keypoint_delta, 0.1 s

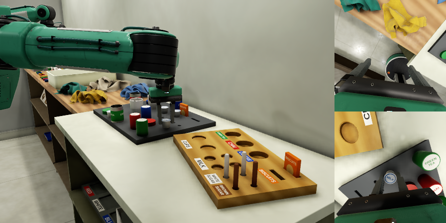R -12 326 1011, 0 100 0, -98 0 -22, 34. L -564 137 1442, 0 100 0, 79 0 -62, 110. Base. Camera 378, -1 28 96, 100 2 0

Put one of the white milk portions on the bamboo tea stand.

R510475484495501500504501501 L500500500499500500499500500 B500500500
